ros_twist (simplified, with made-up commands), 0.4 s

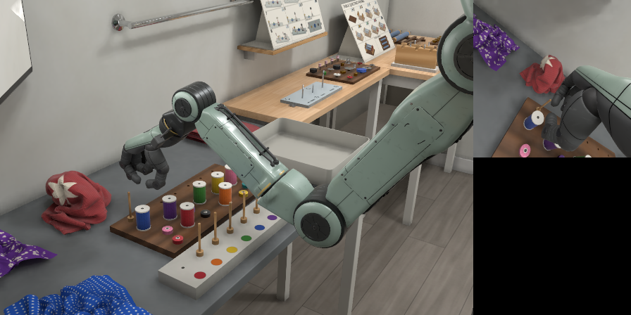R 628 350 131, 5 2 -100, 89 46 6, 6, tips 22 38 129, 24 75 131, 8 52 89, -14 48 79. Base. Camera -435 684 701, 80 -43 -41, -47 -88 1

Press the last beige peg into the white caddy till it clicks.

twist: {linear: {x: 0.127, y: 0.045, z: -0.102}, angular: {x: 0.00, y: 0.02, z: -0.01}}
gripper: {position: 0.007}
thumb: {thumb_x: 0.000, thumb_y: 0.000, thumb_z: 0.000}
index: {index_x: 0.000, index_y: 0.000, index_z: 0.000}
middle: {middle_x: 0.000, middle_y: 0.000, middle_z: 0.000}
ring: {ring_x: 0.000, ring_y: 0.000, ring_z: 0.000}
cmd_vel: {linear: {x: 0.000, y: 0.000}, angular: {z: 0.000}}
